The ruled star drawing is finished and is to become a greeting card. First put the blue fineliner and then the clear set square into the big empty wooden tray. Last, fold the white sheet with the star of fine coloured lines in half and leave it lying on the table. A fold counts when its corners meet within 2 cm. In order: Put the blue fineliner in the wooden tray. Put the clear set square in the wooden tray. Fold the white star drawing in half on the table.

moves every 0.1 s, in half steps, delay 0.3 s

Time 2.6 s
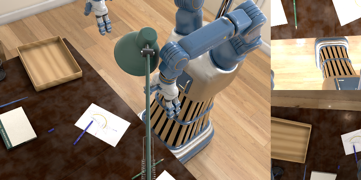C551 R486709512500600500563500422115t500428616i515570617m485570617e545640561 L551712413500600500437500578115t500572616i515429617m485429617e615646455

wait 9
R501500498 L502500501500502500500
R503506486499498502500t500505500i500494500m500494500 L509506501500512500500
R506516466499494502500t500511500i500488500m500488500 L517514498500524500500
R508532438496488502500t500511500 L527524497500540500500
R510544414495484504500t500510499i500490499m500490499 L535534495500552500500
R512548403495482504500t500510499i500490499m500490499 L535538495500560500500
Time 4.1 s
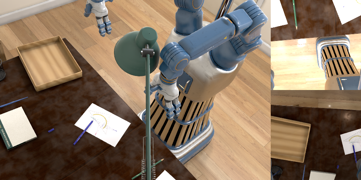C551 R486711509499600499565500424110t500432617i515565618m485565618e544641559 L553714413500600500445500583115t500572616i515429617m485429617e617646454

R512548403495482504500t500511500i500489500m500489500 L533540496500564500500
R513548406493484505500t500511499i500488498m500488498 L521540496500566500500
R513546406493484505500t500512497i500488496m500488496 L509542496500568500500
R513546406494482506500t500512495i500488494m500488494 L502544497500570500500
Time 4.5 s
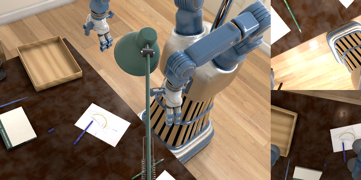C551 R489721488497600496574500433086t500445616i515553617m485553617e540648547 L560722412500600500486500599115t500572616i515429617m485429617e623645452

R513548406495482504500t500513492i500487493m500487493 L500544496500572500500
R514548404494482503500t500512494i500487495m500487495 L499542495500568500500
R512546407493484505500t500511496i500488497m500488497 L498540496500564500500
R509534429495488504500t500511498i500489499m500489499 L498538496500564500500
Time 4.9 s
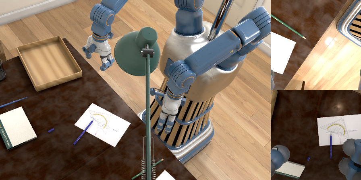C551 R491732467495599491582500443058t500459612i515539612m485539612e538658533 L561732411500600500539500592115t500572616i515429617m485429617e623648447

R506522457498492503500t500511499i500489499m500489499 L499538495500566500500
R504508481t500506500i500495500m500495500 L493536496500568500500
Rt500505500i500495500m500495500 L483532497498568499500
Rt500501499i500499499m500499499 L473526494499570497500
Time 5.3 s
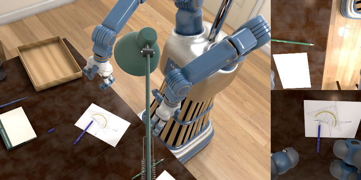C551 R493739452493599488587500451036t500469608i515528610m485528610e538668523 L561740410500600500575500567115t500572616i515429617m485429617e622652444

Rt500504498i500496499m500496499 L465520493500570496500e474542481
Rt500501500i500499500m500499500 L465518493499568495500e474542485
Rt500503499i500497499m500497499 L465518493498564496500
Rt500505498i500496498m500496498 L465516496498562496500
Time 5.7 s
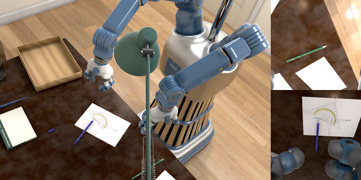C551 R493740451493599487588500452026t500475607i515523609m485523609e538669521 L555747408502600499599498512115t500572616i515429617m485429617e618661439

Rt500500501i500499500m500499500 L467514497499558497500
R500500500t500501500i500499500m500499500 L474510497499544497500
Rt500499501i500501501m500501501 L483506497498530499500
Rt500499501i500501501m500501501 L493502500500516500500
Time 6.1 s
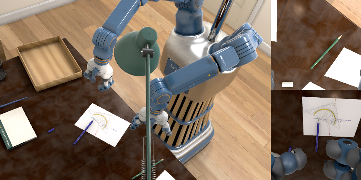C551 R493740451493599487588500452019t500479606i515520608m485520608e538669521 L547751407504600497594495465115t500572616i515429617m485429617e612669437

hold
hold
L501500498
hold
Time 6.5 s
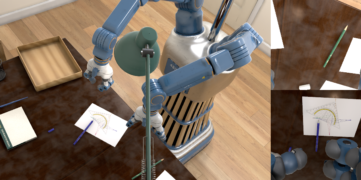C551 R493740451493599487588500452021t500477608i515521609m485521609e538670521 L545752407505600496588494452115t500572616i515429617m485429617e610672437

R502500501
R502508501e500506500 L502508501e501508498
R502522501e500522500 L502522501e501522498
R500538500e500536500 L500538500e500536500
R500548500e498542499 L500548500e498542499
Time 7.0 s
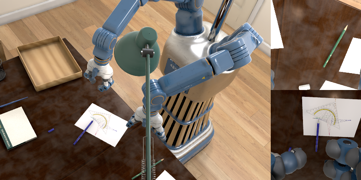C551 R493740451493599487588500452021t500477608i515521609m485521609e538670521 L545752407504600496588494452115t500572616i515429617m485429617e610672437

R500544500e499538502 L500544500e500540500
R502536501e499536502 L502536501e500536500
R502532501e502534501 L502532501e502534501
R499534502e502536501 L500534500e502536501
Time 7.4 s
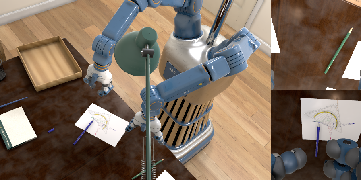C551 R493751451493599487588500452021t500477608i515521609m485521609e538679521 L545763407505600496588494452115t500572616i515429617m485429617e609681437

R500536500e500538500 L500536500e500538500
R500536500e500538500 L499536502e500536500
R502528501e502532501 L501528503e502532501
R502514501e503522502 L502512501e503522502
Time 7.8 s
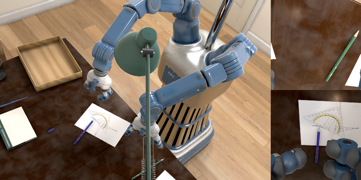C551 R493759451493599487588500452021t500477608i515521609m485521609e538687521 L545771407504600496588494452115t500572616i515429617m485429617e609689437

hold
L500498500
hold
hold
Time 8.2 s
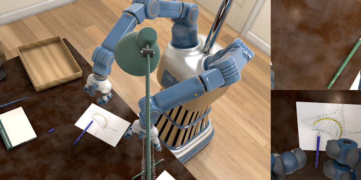C551 R493763451493599487588500452021t500477608i515521609m485521609e538692521 L545775407504600496588494452115t500572616i515429617m485429617e610694437

R493508496495500501500t500498500i500502500m500502500 L492508502
R484516491491498504500t500493500i500508500m500508500 L480518502
R472526484487498506500t500488500i500513500m500513500 L463530504499500497500
R463534476483498506500t500483503i500517503m500517503 L453538505
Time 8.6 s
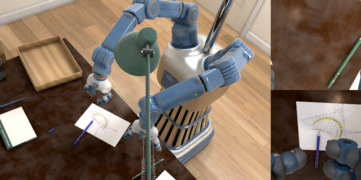C551 R493763450492599487588500452021t500477608i515521609m485521609e538692521 L545775407504600496588494452115t500572616i515429617m485429617e610694437

R459540474480500507500t500482507i500517506m500517506 L455542506
R459542474479500509500t500483507i500517507m500517507 L462542506500498500500
R459540472478498510500 L479536504
R460540473479498509500t500491503i500509503m500509503 L493530500500500500500
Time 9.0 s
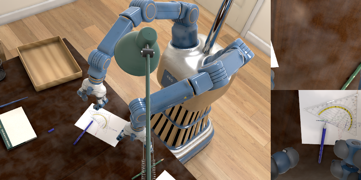C551 R486769446489596476588499453045t500465609i515533611m485533611e535696521 L536782407506600496588493453115t500572616i515429617m485429617e602702439

R468538479485500505500t500495501i500506501m500506501 L500522500
R481534485491500504500 L502516501
R490530485
R494526487
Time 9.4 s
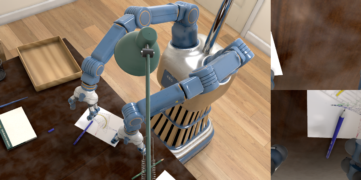C551 R478779440483591462589497454074t500451616i515547617m485547617e531706521 L532790408506600496588493453115t500572616i515429617m485429617e596711441

R494522490
R496514495
hold
R500502500
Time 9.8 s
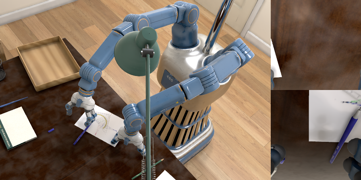C551 R475785437482589459589497454078t500449616i515549617m485549617e531716518 L532790408505600497588494453115t500572616i516429617m485429617e596712440

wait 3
R500502500
R500506500
R500508500 Li499501501m499501501
R500508500
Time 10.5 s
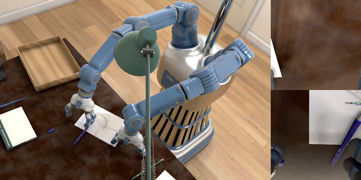C551 R475786437482589459589497454078t500449616i515550617m485550617e531718518 L532790408505600497588494453115t500572616i516429617m485429617e596712440

R500508500
R498508499
R498508499
R500510500i500499501
